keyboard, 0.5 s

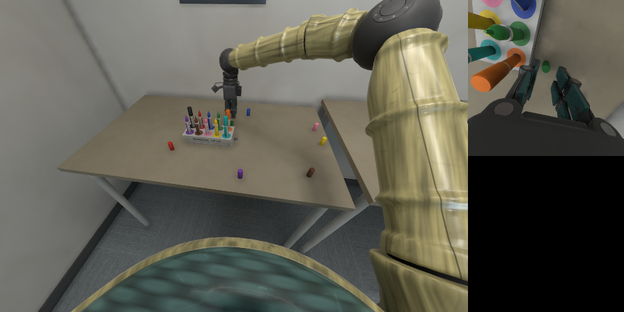R -14 420 707, 1 100 0, 15 0 99, 33. Base. Camera 518, 0 72 69, 100 0 0

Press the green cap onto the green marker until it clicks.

> d1 f19 w1
